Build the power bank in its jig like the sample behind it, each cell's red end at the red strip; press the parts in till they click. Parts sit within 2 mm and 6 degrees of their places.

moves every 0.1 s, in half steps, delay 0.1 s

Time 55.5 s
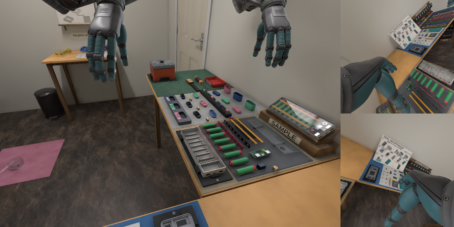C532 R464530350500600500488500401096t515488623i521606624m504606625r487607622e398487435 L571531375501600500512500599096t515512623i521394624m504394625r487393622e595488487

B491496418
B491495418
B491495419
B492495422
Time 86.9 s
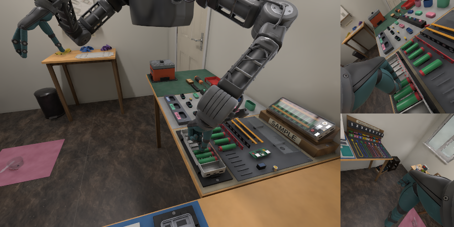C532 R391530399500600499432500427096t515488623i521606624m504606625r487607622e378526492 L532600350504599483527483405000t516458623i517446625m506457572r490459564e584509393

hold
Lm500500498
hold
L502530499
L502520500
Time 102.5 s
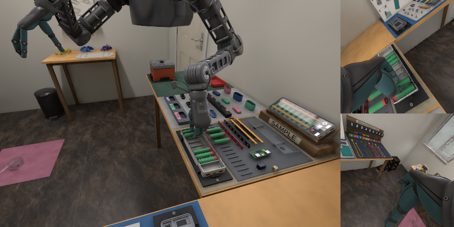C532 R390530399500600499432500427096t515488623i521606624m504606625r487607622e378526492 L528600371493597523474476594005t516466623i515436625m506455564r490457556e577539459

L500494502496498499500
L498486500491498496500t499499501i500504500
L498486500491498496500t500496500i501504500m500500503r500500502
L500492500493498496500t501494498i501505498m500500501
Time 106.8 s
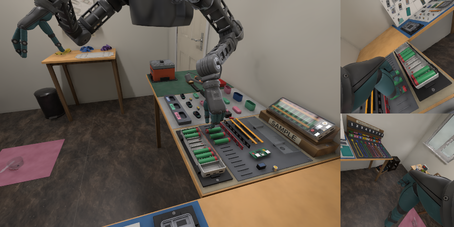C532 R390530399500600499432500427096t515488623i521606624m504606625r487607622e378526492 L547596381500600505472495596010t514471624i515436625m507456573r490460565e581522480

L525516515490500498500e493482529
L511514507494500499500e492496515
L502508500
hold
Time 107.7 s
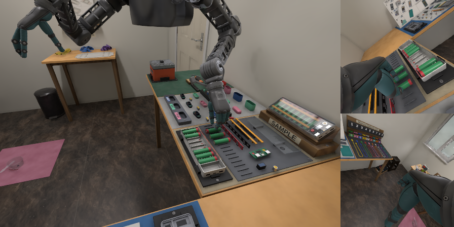C532 R390530399500600499432500427096t515488623i521606624m504606625r487607622e378526492 L550599382501600500472500596011t515471624i515435625m507456574r490460566e580520484

L500524500
L502520500
L502514500
L500510500t500495500i500504500
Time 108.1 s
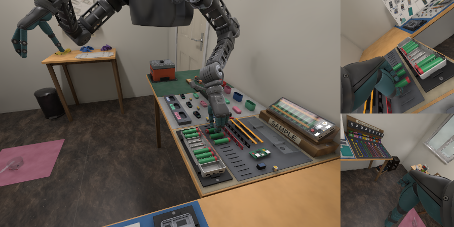C532 R390530399500600499432500427096t515488623i521606624m504606625r487607622e378526492 L550604382501600500472500596011t515471624i515435625m507456574r490460566e579522484

Lt501495499i501504499r500500499
L500504500t500496500i500504500r499500500
Lt500497499i500503499
Lt501493498i501507498m500500498r500500498
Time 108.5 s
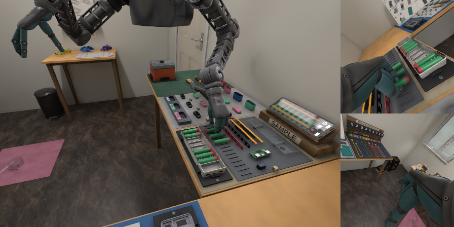C532 R390530399500600499432500427096t515488623i521606624m504606625r487607622e378526492 L550604382501600500472500596005t515468624i515439625m507456574r489460566e578523484

Lt501489497i502510497m500500497r501500497
Lm500500497
Li501510497m500500497r500500497
L500498500m500500497r500500497
L500492500m500500497
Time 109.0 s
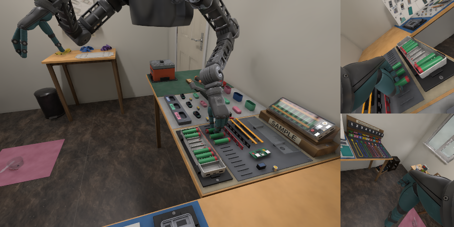C532 R390530399500600499432500427096t515488623i521606624m504606625r487607622e378526492 L550604382501600500472500596004t515467624i516440625m507456570r490460562e578522484

L500484500m500500497r500500497
L499476498
L499470498m500500497r500499497
L497468495500502500500
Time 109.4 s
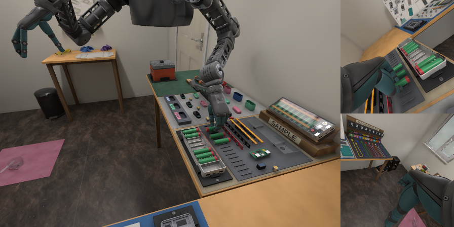C532 R390530399500600499432500427096t515488623i521606624m504606625r487607622e378526492 L550601382501600500472500596004t515467624i516440625m507456567r490460558e579521484

L491472487502518500500m500500497
L483480477504538501500m500499498r500499499
L484486473506560501500e549470455
L484490475506576500500e530484464
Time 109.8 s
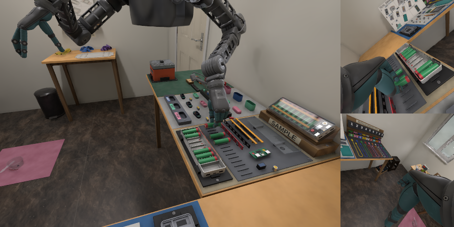C532 R390530399500600499432500427096t515488623i521606624m504606625r487607622e378526492 L548595379501600502492498600005t515467624i516440625m507455563r490458557e588515477

L481494477506586500500r500499499e530490454
L482496475506590500500e539486429
L481496470507592498500e544482408
L478498472507596496500e542480393
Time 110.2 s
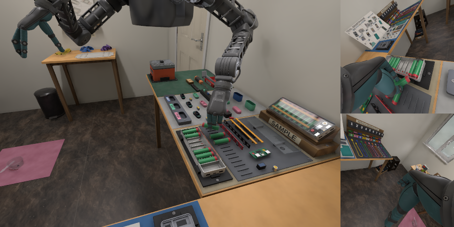C532 R390530399500600499432500427096t515488623i521606624m504606625r487607622e378526492 L544594374505600506552493585005t515467624i516440625m507455563r490457556e596512463

L474500471505598495500e520506398
L474498471505602495500e489546415
L473498470503606495500e465574425
L472498472501606496500e467558413
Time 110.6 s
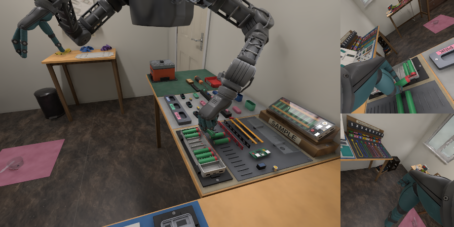C532 R390530399500600499432500427096t515488623i521606624m504606625r487607622e378526492 L540594367513599503595487527005t515467624i516440625m507455563r490457555e596520443

L474500473500606494500e485514391
L478502472498606493500
L480504472496604493500
L481506477493604494500
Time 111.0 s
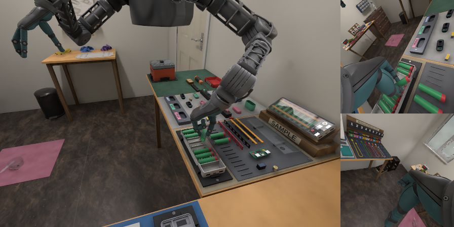C532 R390530399500600499432500427096t515488623i521606624m504606625r487607622e378526492 L534594360515598491586482452005t515467624i516440625m507455563r490457555e593519419

L484510481493600494500
L489512485495582497500
L494512490497560497500
L497510497498534500500
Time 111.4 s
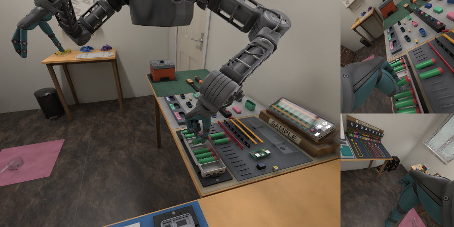C532 R390530399500600499432500427096t515488623i521606624m504606625r487607622e378526492 L531596356508597478537477410005t515467624i516440625m507455563r490457555e589514403

L498506500498514500500
hold
L500500500
hold
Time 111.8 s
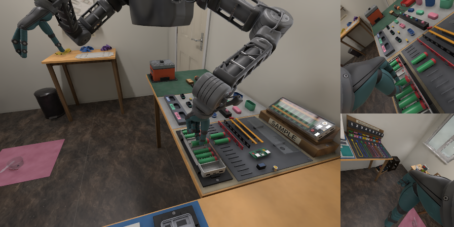C532 R390530399500600499432500427096t515488623i521606624m504606625r487607622e378526492 L531597356507597476527475407005t515467624i516440625m507455563r490457555e588513402

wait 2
L500510500
L498518501
L498516501
L498510500t501492498i501507498
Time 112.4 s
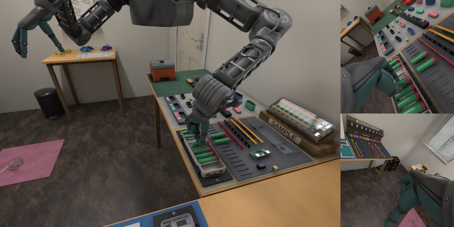C532 R390530399500600499432500427096t515488623i521606624m504606625r487607622e378526492 L530599356507597476527475407005t515467624i516440625m507455563r490457555e588515402

L500508500t500497499i500502499
L500504500500498500500t500501500i500499500
L500498500t500503500i500497500
L502496500
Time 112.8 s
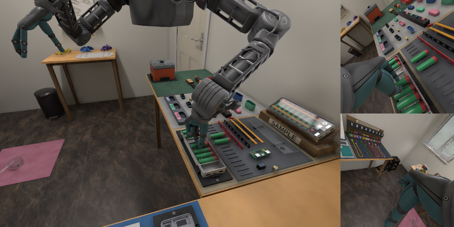C532 R390530399500600499432500427096t515488623i521606624m504606625r487607622e378526492 L530601356507597476528475407006t515468624i515437625m507455563r490457555e587515402

Li500499500
L500498500t500502500m500502503r500501504
Li499499500m500501503r500503506
Lm499501507r500503507
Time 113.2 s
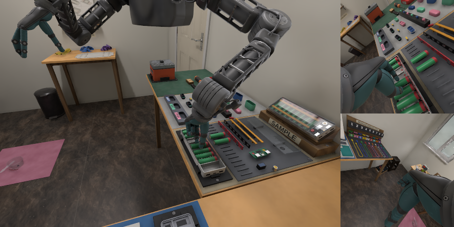C532 R390530399500600499432500427096t515488623i521606624m504606625r487607622e378526492 L530600356507597476528475407009t515470624i515436625m507456565r490458558e588515402

Lt500496500i500504500m499500509r500501507
L500494500506502501500
L500486500509502504500
L500486498509500504500t500497500i500505500
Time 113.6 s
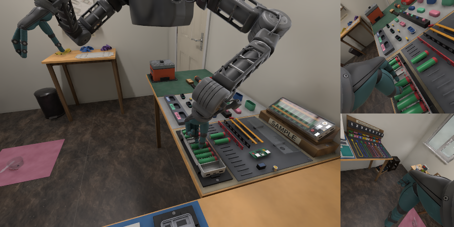C532 R390530399500600499432500427096t515488623i521606624m504606625r487607622e378526492 L530599356506598479527478406005t515467624i515439625m506457574r490460566e587515402

L502492500508500502500t500497500
L500498500t500497500i500503500
L500504500i501504499
L500512500t501487496i502514495m500500498r500500498
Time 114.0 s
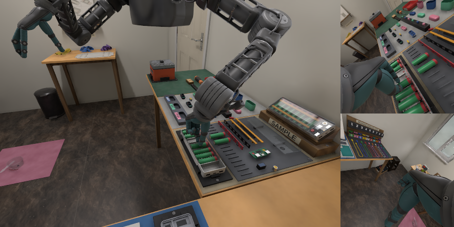C532 R390530399500600499432500427096t515488623i521606624m504606625r487607622e378526492 L530598356504598483528482406000t515464624i516443625m506456574r490460566e587515401

L500516500t501496499i501505499m500500499r499500500
L500520500t501494498i501506498m500500498r500500498
L500524498t500498499i500503499m500500497r500499498
L501528496r500500497
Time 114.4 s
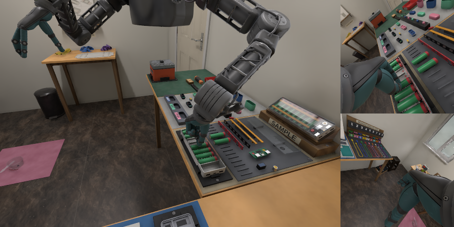C532 R390530399500600499432500427096t515488623i521606624m504606625r487607622e378526492 L530600356504599483528483405000t515460623i517447624m506456572r490460564e586516401

L501530496m500500497r500499498
L501530496r500500498
hold
hold
